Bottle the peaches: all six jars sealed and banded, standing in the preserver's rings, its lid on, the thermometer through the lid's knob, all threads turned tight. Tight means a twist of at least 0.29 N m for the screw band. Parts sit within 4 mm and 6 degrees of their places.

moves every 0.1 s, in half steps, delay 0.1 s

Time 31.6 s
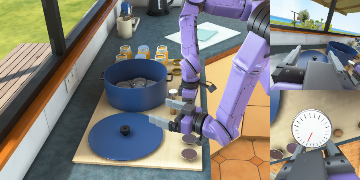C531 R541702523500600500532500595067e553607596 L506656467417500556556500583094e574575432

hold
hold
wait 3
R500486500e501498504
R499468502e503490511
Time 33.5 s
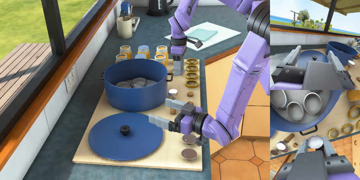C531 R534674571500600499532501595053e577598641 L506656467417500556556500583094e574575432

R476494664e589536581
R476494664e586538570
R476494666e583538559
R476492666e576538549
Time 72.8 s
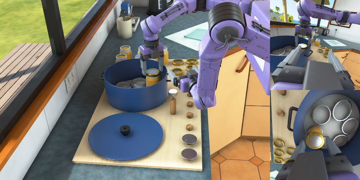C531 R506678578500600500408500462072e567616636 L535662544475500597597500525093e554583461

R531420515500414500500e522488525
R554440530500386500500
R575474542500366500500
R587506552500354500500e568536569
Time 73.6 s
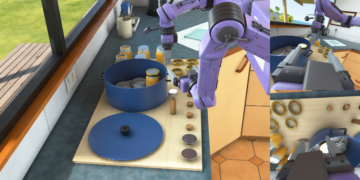C531 R527673590499600500518500402072e585622652 L535662544475500597597500525093e554583461

R614576561500438500500
R619582565
R617584564
R606582557501498498500
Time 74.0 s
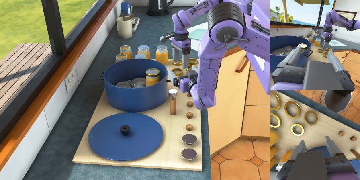C531 R545686600499600499543500410072e604626661 L535662544475500597597500525093e554583461

R578572541
R549556526
R521534512
hold
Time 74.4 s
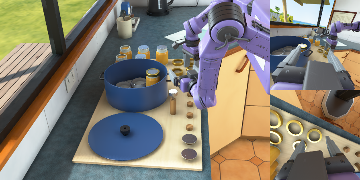C531 R555695605500600500544500410072e614625663 L535661544475500597597500525093e554583461

hold
hold
R500500500
hold
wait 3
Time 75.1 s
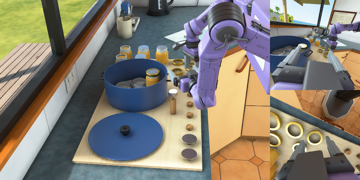C531 R556697606500600500543500410072e615625663 L535662544475500597597500525093e554583461

R498500499
hold
hold
R500500500
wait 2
R500508500
R500516500
R500530500
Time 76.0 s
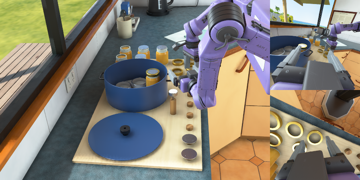C531 R556697606500600500543500410072e615626663 L535661544475500597597500525093e554583461

R499540502
R502540501
R502534501
R500520500
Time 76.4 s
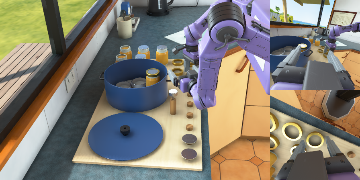C531 R556703606500600500543500410072e614627663 L535662544475500597597500525093e554583461

R500510500
hold
hold
hold
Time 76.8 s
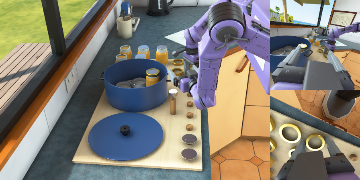C531 R556705606500600500543500410072e613627663 L535662544475500597597500525093e554583461

R500500500500500500478
hold
hold
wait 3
R500484500
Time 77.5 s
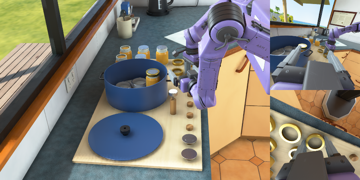C531 R556705606500600500543500410061e613627663 L535662544475500597597500525093e554583461

R499466502
R490436514500504500500
R476416533500508500500
R454406560500514500500
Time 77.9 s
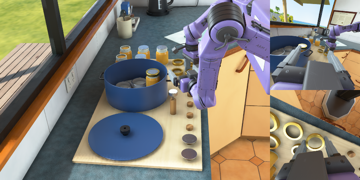C531 R555699607500600500543500410061e615626663 L535662544475500597597500525093e554583461

R434408585500516500500
R418418606500518500500
R408428619500520500500
R402436624500520500500e471500494
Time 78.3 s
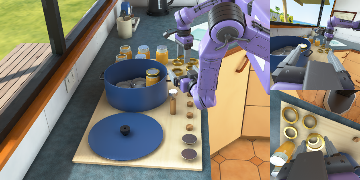C531 R543683623500600499533499406061e616623663 L535662544475500597597500525093e554583461

R402444626502520501500e458502494
R405454621502518501500e451504490
R414468613502516501500e447504489
R434490585502512501500e457506490
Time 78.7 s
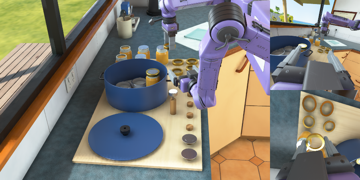C531 R528675642500600499523499403061e609623662 L535661544475500597597500525093e554583460

R457512556502510501500
R478518527
hold
hold
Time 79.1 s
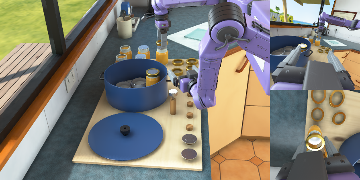C531 R522677649500600500519500402061e605624661 L535662544475500597597500525093e555583460

hold
hold
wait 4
R500506500
R500512500
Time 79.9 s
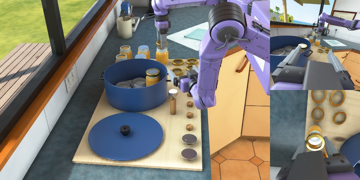C531 R522677649500600500519500402061e605624661 L535661544475500597597500525093e555583460

R500524500
R500532500
R500532500
R500526500
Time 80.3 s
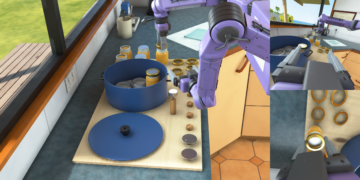C531 R522681650500600500519500402061e605625661 L535662544475500597597500525093e555583460

R501516498
R501508498499504502500
R500508500500522500500
R500508500500548500500
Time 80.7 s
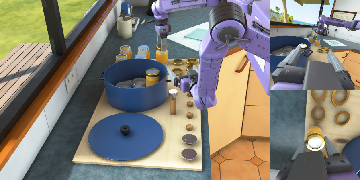C531 R522682650499600500518500402061e605625661 L535661544475500597597500525093e554583460

R502508501500586500500
R502508501500618500500
R502510501498640499500
R502510501498648499500e501502498
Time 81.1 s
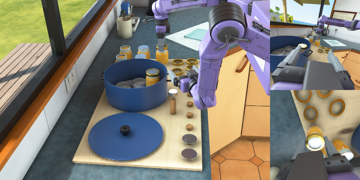C531 R522683650499600500463500407061e605624661 L535661544475500597597500525093e554583460

R502510501498652499500
R502510501498652499500
R502510501498652499500
R502510501498652499500
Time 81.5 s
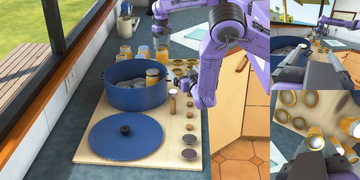C531 R522683650499600500407499464061e605624661 L535661544475500597597500525093e554583460

R502510501498652499500
R502510501498652499500e501500498
R502510501498652499500e500502500
R502510501498652499500e502504501
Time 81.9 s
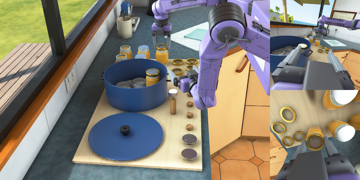C531 R522683650499600500406499535061e605623661 L535661544475500597597500525093e554583461

R502510501498652499500
R502510499501652498500
R502510499499652498500
R502510499499652498500
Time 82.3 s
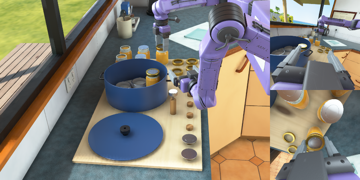C531 R522683650500600501472499596061e605623661 L535661544475500597597500525093e554583461

R502510499498652499500
R502510499498652499500
R502510499498652499500e499500502
R502510499498652499500e499502502
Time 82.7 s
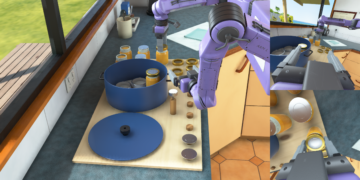C531 R522683650500600501543500590061e605621661 L535661544475500597597500525093e554583461

R502510499498652499500e500502500
R502510499498652499500
R501510498498652499500
R501510498498644499500
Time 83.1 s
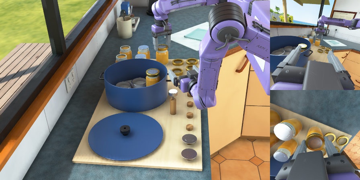C531 R522683650500600500596500529061e605621661 L535661544475500597597500525093e554583460

R501510498498606499500
R501510498498562499500
hold
R502508499500508500500
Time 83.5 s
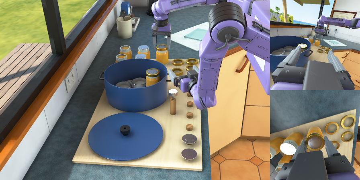C531 R522683650500600500597500474061e605620661 L535661544475500597597500525093e554583461

hold
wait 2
R500494500
R501478498500496500500
R501448496500470500500
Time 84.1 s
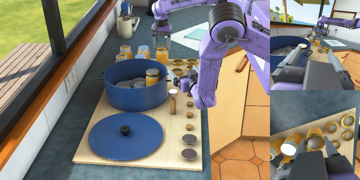C531 R522683649500600500596500473061e605620661 L535661544475500597597500525093e554583460

R502416494500440500500e504490501
R503394482500402500500e500490500
R505388468500376500500
R504392449500358500500
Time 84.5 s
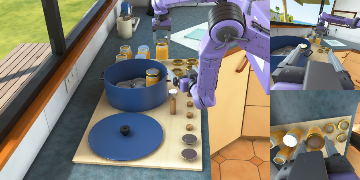C531 R522672648500600500600500506061e605619661 L535661544475500597597500525093e555583460

R505404433500350500500
R507420417500348500500
R509432403500348500500e474488490
R511448395500348500500e470492489
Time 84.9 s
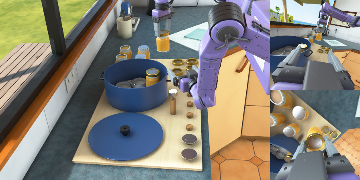C531 R523658640500600500572500569061e603616660 L535662544475500597597500525093e554583460

R513460389500348500500e464500488
R513472387500348500500
R512480385500348500500
R512486385500350500500
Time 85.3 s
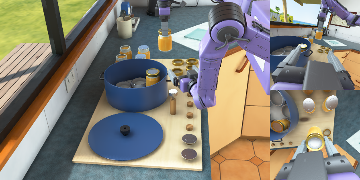C531 R525651623500600500496500600061e598615659 L535661544475500597597500525093e554583460

R513490383500350500500e445506474
R513494383500350500500e442512471
R514498384500350500500e437518465
R514498384500350500500e434520461
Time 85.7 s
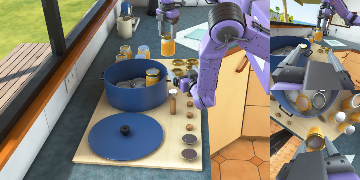C531 R527650602500600501417499556061e588617654 L535662544475500597597500525093e554583461

R514498384500350500500e430522453
R513498383500350500500e426530446
R513498383500350500500
R514498384498350499500
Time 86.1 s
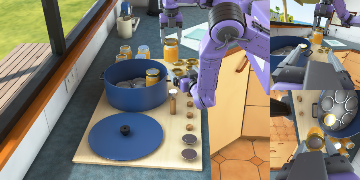C531 R529650586500600501401500487061e579619648 L535661544475500597597500525093e554583461

R516498386498350499500
R518496387500350500500e437508428
R518496385500350500500e442496427
R520496385500352500500e447490425
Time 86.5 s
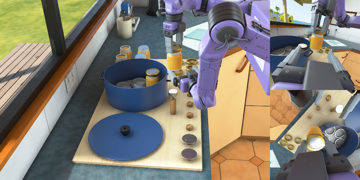C531 R531650565500600500452500412061e566623634 L535662544475500597597500525093e555583460

R521496390500358500500e450498419
R522498400500384500500e457502423
R520498414500414500500e466494436
R517498432498450499500e477490450
